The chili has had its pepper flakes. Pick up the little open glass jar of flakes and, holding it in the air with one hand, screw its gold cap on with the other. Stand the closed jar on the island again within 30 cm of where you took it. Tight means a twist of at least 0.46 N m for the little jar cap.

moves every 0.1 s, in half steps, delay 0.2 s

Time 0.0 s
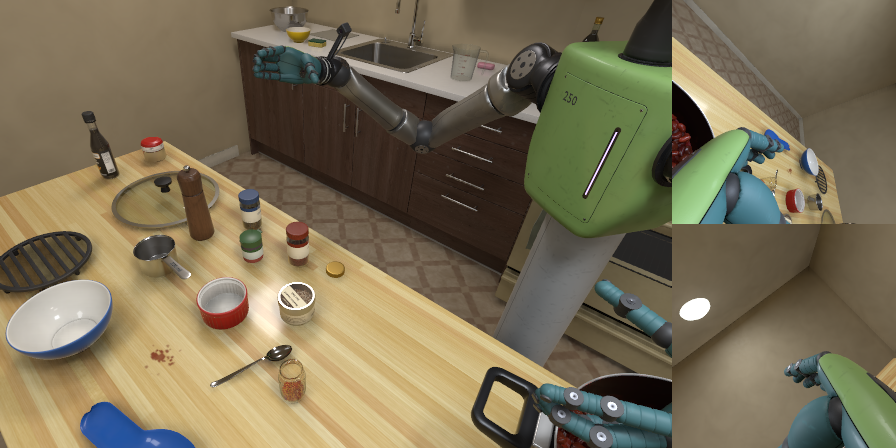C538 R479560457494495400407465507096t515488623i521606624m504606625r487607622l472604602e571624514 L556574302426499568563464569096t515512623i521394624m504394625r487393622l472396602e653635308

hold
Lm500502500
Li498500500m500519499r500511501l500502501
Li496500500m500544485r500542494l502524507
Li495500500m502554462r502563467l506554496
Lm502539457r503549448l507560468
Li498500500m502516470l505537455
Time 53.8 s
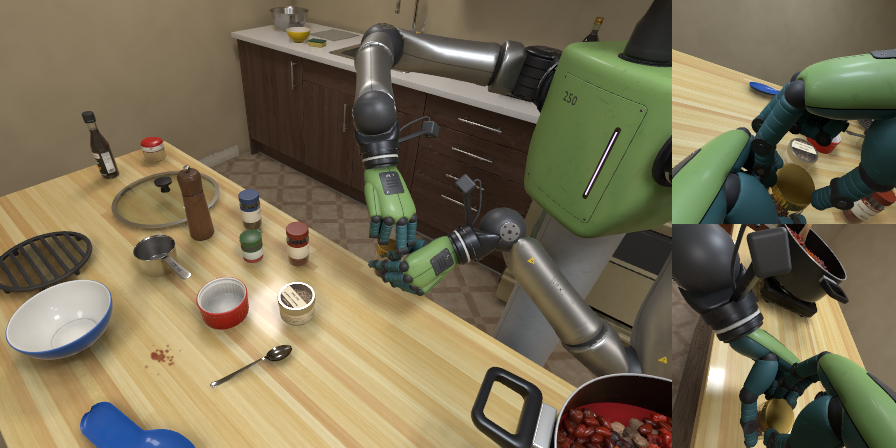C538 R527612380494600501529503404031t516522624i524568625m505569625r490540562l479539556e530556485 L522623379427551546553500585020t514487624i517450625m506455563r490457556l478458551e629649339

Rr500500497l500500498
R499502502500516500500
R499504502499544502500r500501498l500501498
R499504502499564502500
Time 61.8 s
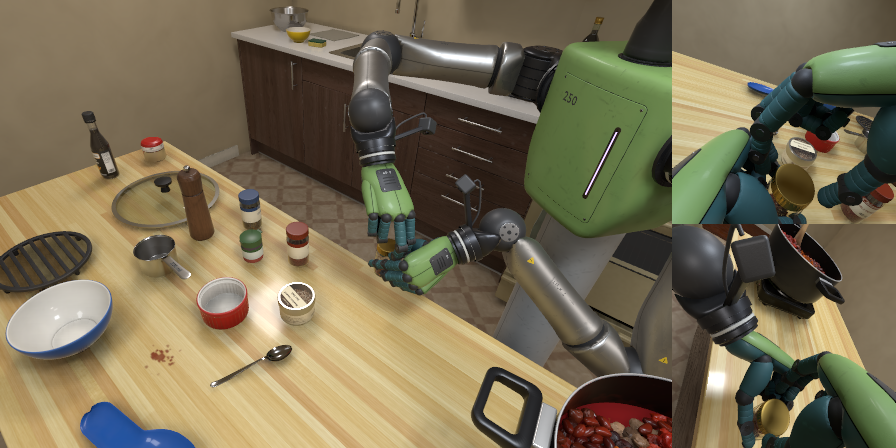C538 R526611381497600500529501404045t515517624i523577625m506576626r490541566l478539559e530560485 L522623379427551546554501584019t515487623i517450625m506455562r490457556l478458551e629649339

R502500501501472498500i500499500
R502502501501478498500
R499504502500490500500
R498506499
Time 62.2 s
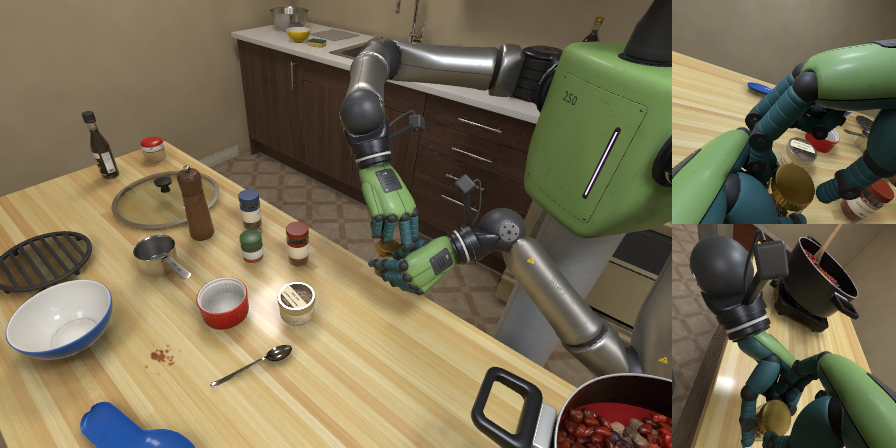C538 R527611381498600501546501411042t515519624i523575625m506575625r490541566l479539559e529563483 L522623379427551546554501584019t515487623i517450625m506455562r490457556l478458551e629649339

R498506499
R500508500
R500508500
R500506500
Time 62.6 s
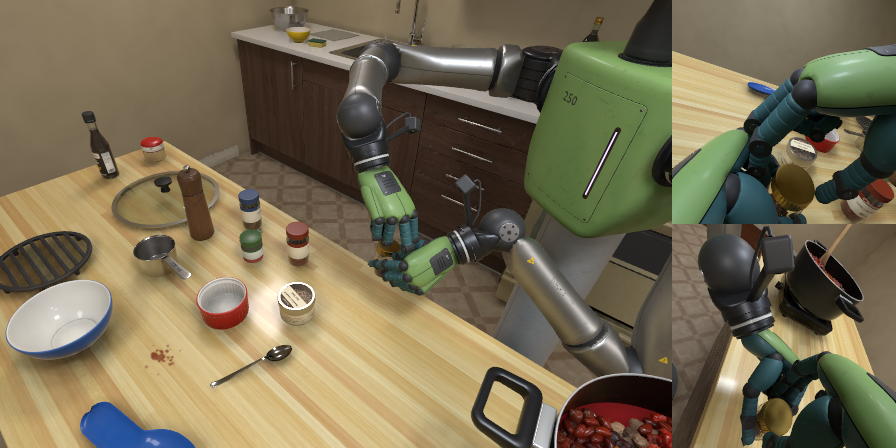C538 R527612381498600500547501412042t515518624i523575625m506575625r490541566l479539559e529564483 L522624379427551546554501584019t514487623i517450625m506455562r490457556l478458551e629649339

R500500500 L500500500
hold
hold
hold
hold
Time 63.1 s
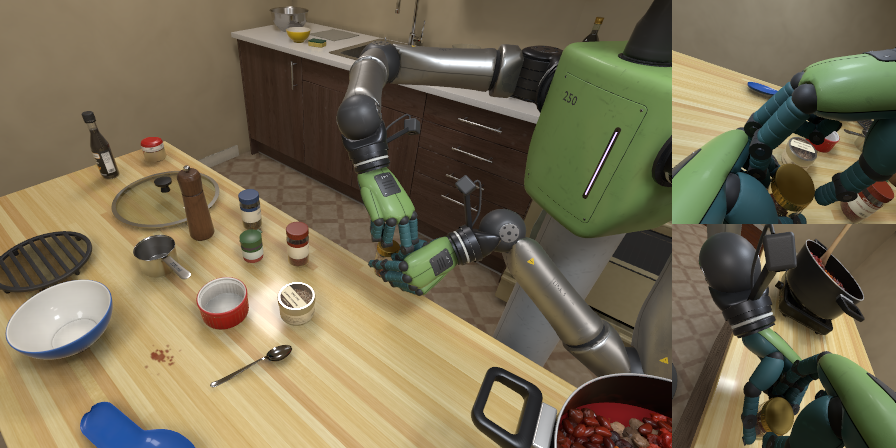C538 R527612381498600500547501412042t515518624i523575625m506575625r490541566l479539559e529564483 L522624379427551546554501584019t514487623i517450625m506455562r490457556l478458551e630649339

hold
R499500502m500501499
R498502503
hold
R499504502m500501500
R500506500m500501501
hold
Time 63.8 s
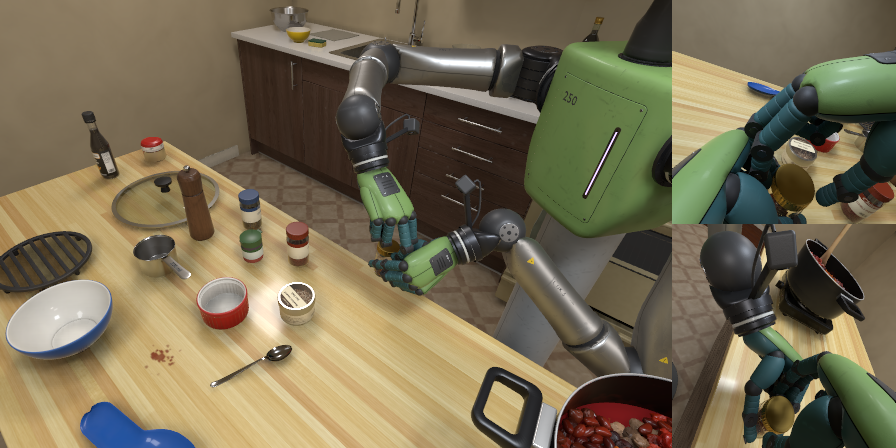C538 R526613381498600500547501412042t515518624i523575625m506575624r490541566l479539559e529565483 L522624379427551546554501584019t514487623i517450625m506455562r490457556l478458551e629649339

hold
R500502500t500503500i500498500m500498500
Rt500505500i500495500m500495500
hold
Rt500504500i500495500m500498500
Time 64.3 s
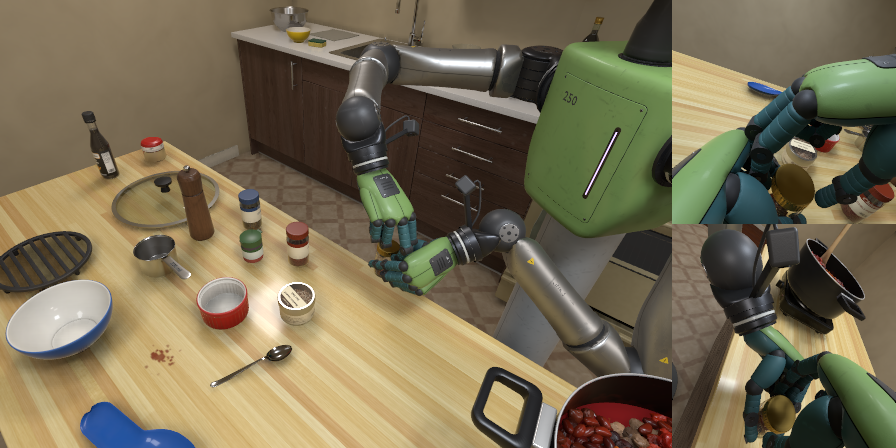C538 R526613381498600500547501412040t515520624i523574625m506575625r490541566l479539559e529565483 L522624379427551546554501584019t514487623i517450625m506455562r490457556l478458551e630649339

Rt500506499i500498500m500497499r500500499 Lt505463491
Rt501519495i499492498m499491497r500500497l500500498
Rt503531490i498486496m499485495
Rt503534488i498483495m499483494r500500497l500500497
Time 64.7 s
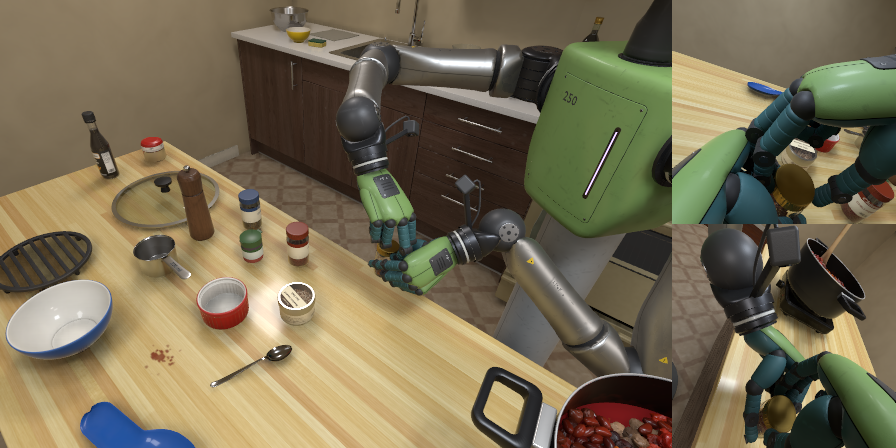C538 R526613381498600500547501412034t515523624i524571625m506572625r490541565l479539559e529565483 L522624379427551546554501584019t515487623i517450625m506455562r490457556l478458551e629649339

Rt503534488i498482495m499482494r500500497
Rr500500497l501501498
Rr500500497l501501498
Rt504534487r500500497l500501498
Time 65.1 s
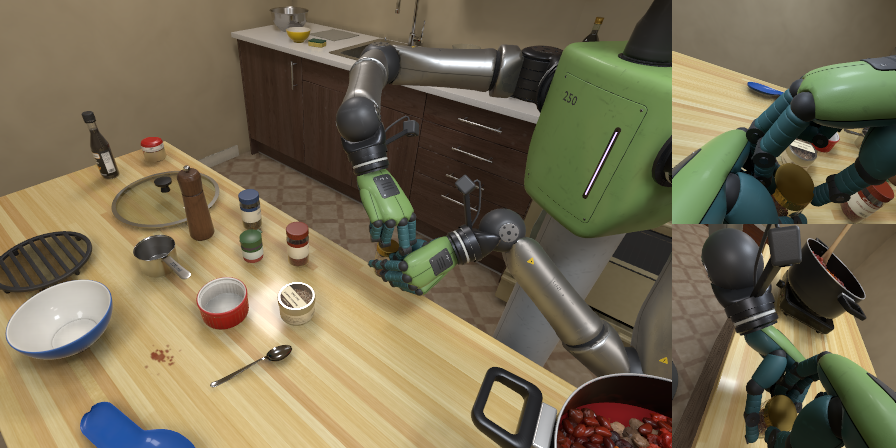C538 R526614381498600500547501412032t515524624i523570625m505572625r490540561l479540556e529565483 L522624379428551546554501584019t515487623i517450625m506455562r490457556l478458551e629649339

hold
R500500500500502500500r500501497l500500498
R500500500500516500500
R500500500500530500500l500501498
R499500502500536500500
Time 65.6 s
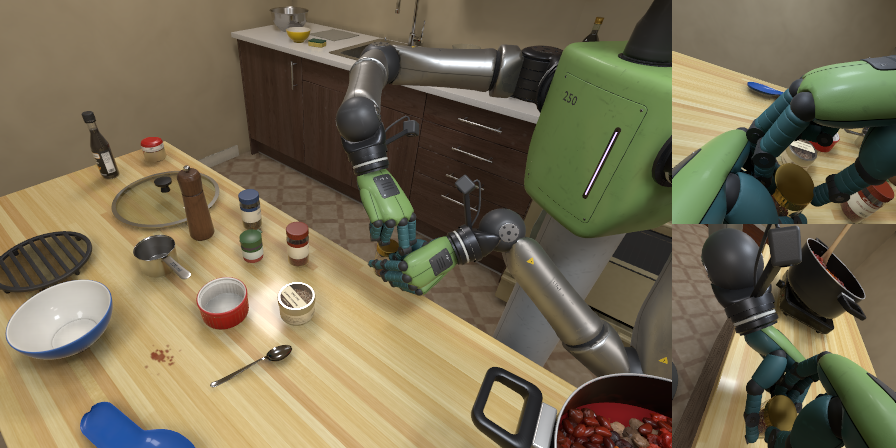C538 R526614381498600500546501411031t515524624i524570625m505572625r490541558l479540553e530565484 L522624379428551546554501584019t515487623i517450625m506455562r490457556l478458551e629649338

R497500500500538500500m500482493r499501499
R497500500500536500500
R497500500502530501500t510534487m498481493r499501499e503474510
R496500499502520501500e502478504
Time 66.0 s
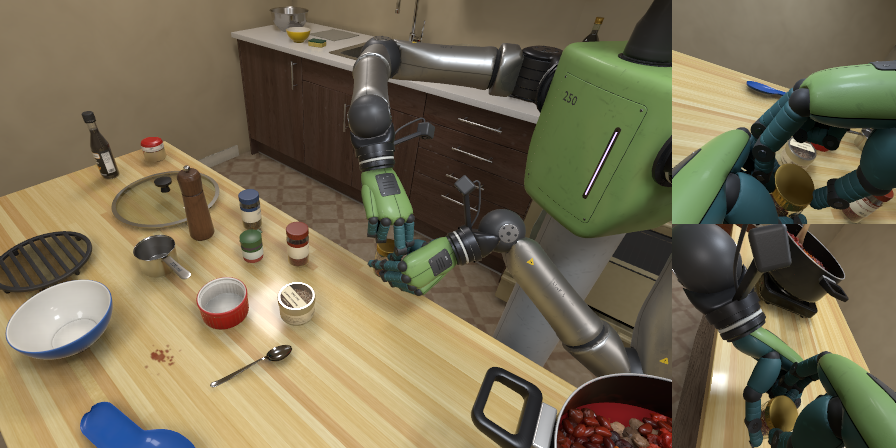C538 R527613382498600500522500402031t509525624i524569625m508573625r490542556l478541551e530561488 L522624379428551547555500583019t515487623i517450625m506455562r490457556l478458551e629649338

Rt514534487i497485495
R500500500500496500500 L500500500500500500500
Rt516534487r500501500
hold
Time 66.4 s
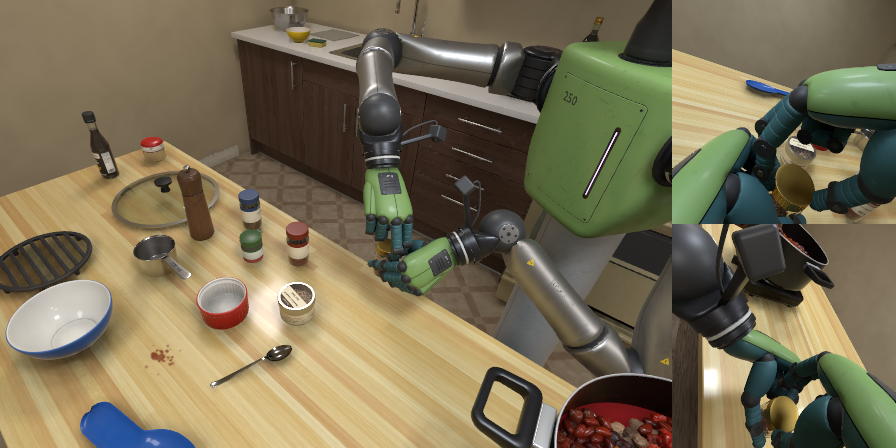C538 R527613382498600500513500401031t508525624i524568625m507573625r490542556l478541551e531560489 L522624379429551548556499583019t514487623i517450625m506455562r490457556l478458551e629649337

R500500500503504500500
Rt516535486 Lt508463491
R500500500502506501500
R500500500502510501500
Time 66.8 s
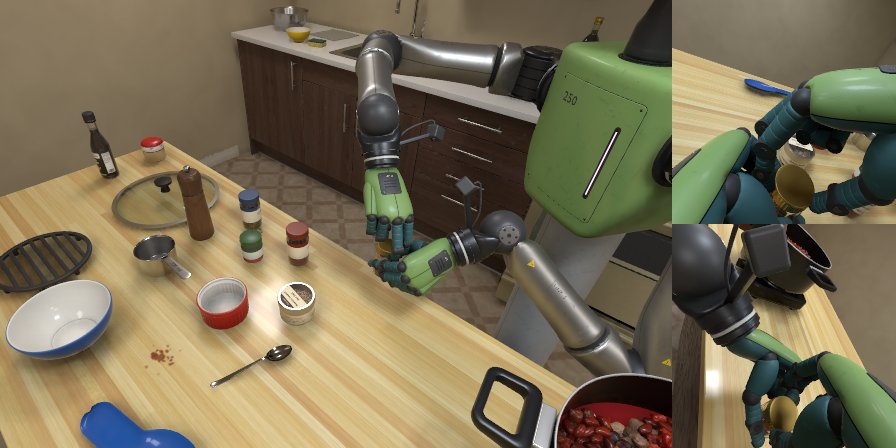C538 R527613382498600500516500401031t510524624i524568625m506573625r490543556l478541551e531560488 L522624379429551549557499582019t513487623i517450625m506455562r490457556l478458551e629649337

R500500500501512498500
R497500500501514498500
Rt517535486i497484495m499480493
R500500500502508501500
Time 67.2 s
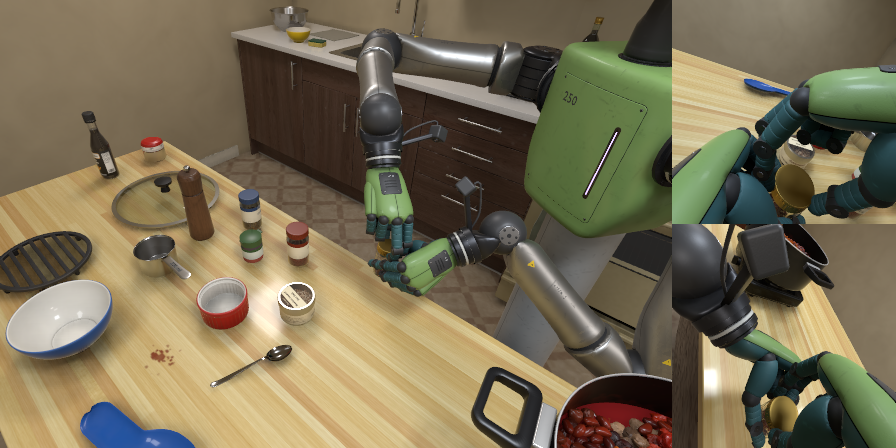C538 R527613382498600499511500401031t511524624i524568625m507573625r490543556l478541551e531559489 L522624379429551549557499582019t513487623i517450625m506455562r490457556l478458551e629649337

hold
Rt503532487i498485495m499477491
R498502503t492512496i500492498m499485495 Li506529483
Rt491508498i500491498
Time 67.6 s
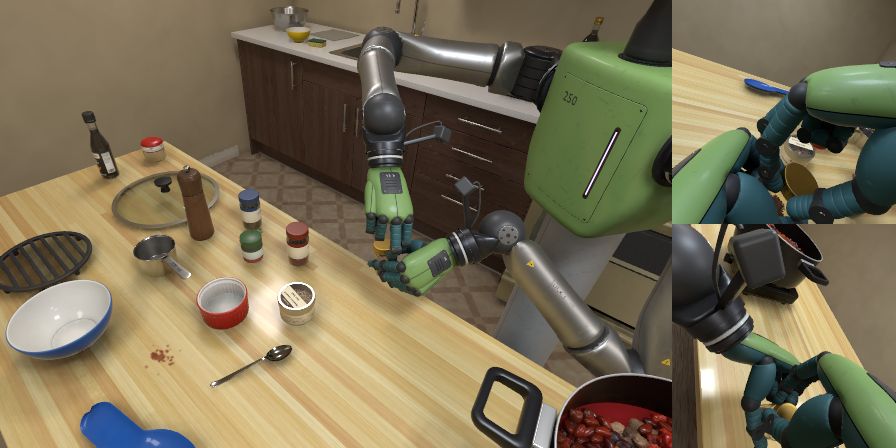C538 R527613381498600499507499400000t528551615i522557622m506563623r490543556l478541551e531558489 L522624380429551549556499583019t515487623i517451625m506455562r490457556l478458551e629649338

Rt493509496i499489497m499488496
Rt494511495i498487496m500487496
Ri498486495m500486495
Rt495512494
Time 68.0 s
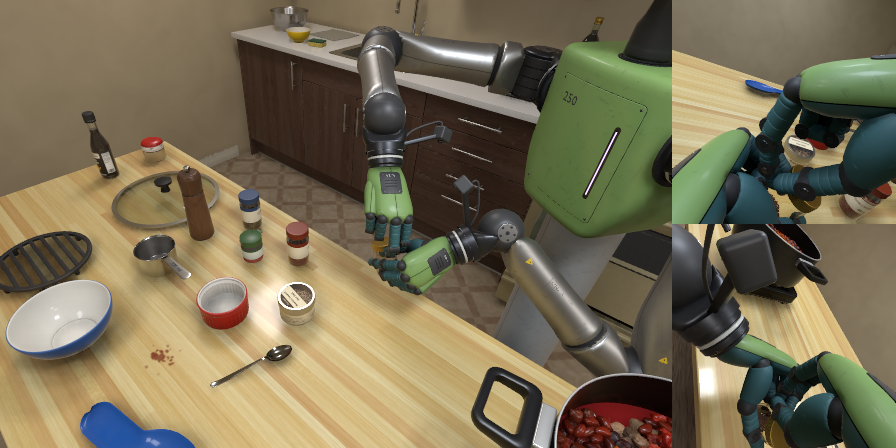C538 R527613381498600499506500400000t524552617i522558624m506560623r490543556l478541551e531558489 L522624380429551548556500583019t514487623i517452624m506455562r490457556l478458551e629649338

Rt496512494i499484494m499486494 Lt509462490i506528484
Rm499486494
Rt496513493
Ri498483494m498486494
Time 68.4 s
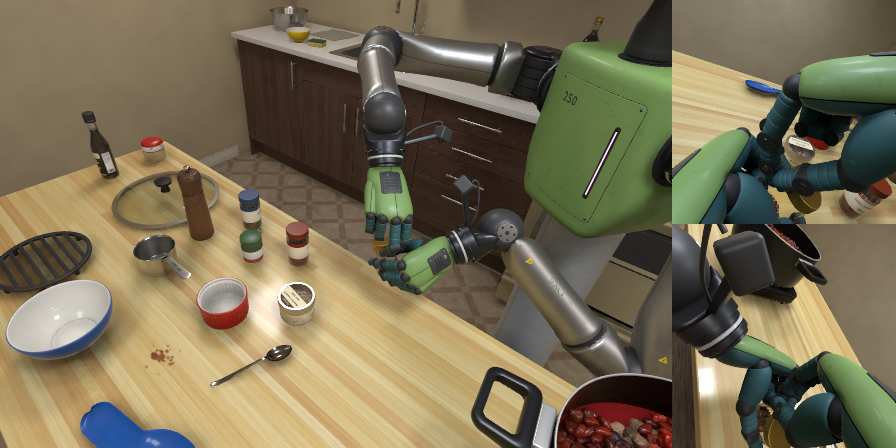C538 R527613381498600499506499400000t523553617i522559625m507558624r490543556l478541551e531558489 L522624380429551547555501583019t514487623i517452624m506455562r490457556l478458551e629649339

Ri498483493m498486493
Rt496514492i498482493m499486493
Ri497482493m500486493
Rt495509496i497486494m500489495r500501498l500501498
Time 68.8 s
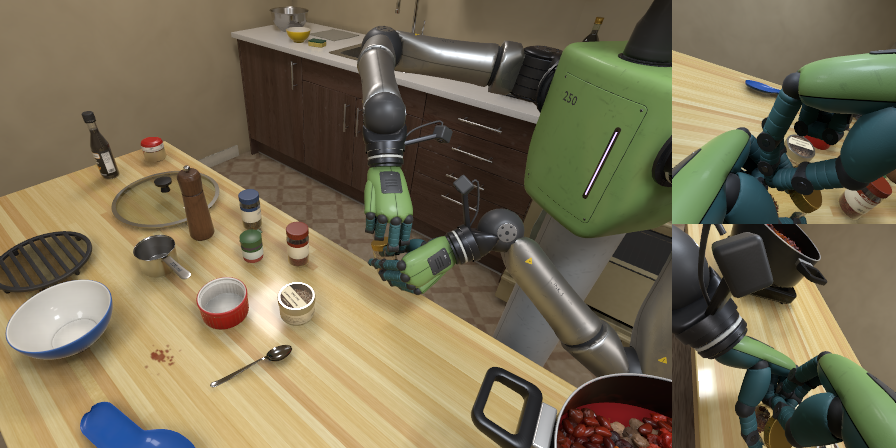C538 R527613381498600499506499400000t523552618i524558625m505557624r490543556l478541551e531558489 L522624380429552547555501583019t514487623i517452624m506455562r490457556l478458551e629649339

Rt494501500i497490497m500492498
Rt493493503i499495499m501496500r500501498
Rt492486504i500499500m501499500l500501499
Rt494497500i499493498m500494497r500499502l501499502
